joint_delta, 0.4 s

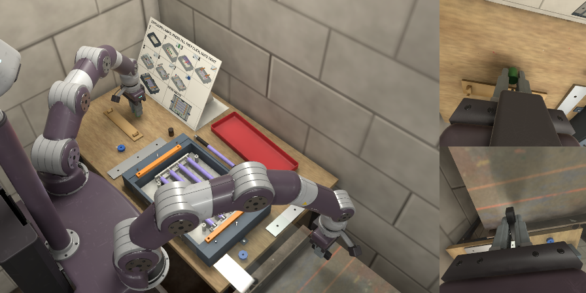R joints 32 41 25 63 0 52 -122, 481 -447 123, -2 1 -100, -100 -1 2, 14. L joints 34 58 18 62 0 42 -33, 484 471 28, 1 0 -100, 1 -100 0, 20. Torso joints 773. Base. Camera -128 -682 1241, 45 48 -75, 73 -68 -1

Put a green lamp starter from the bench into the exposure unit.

R498505495494493515506494 L488379502578500541512490 B500500500
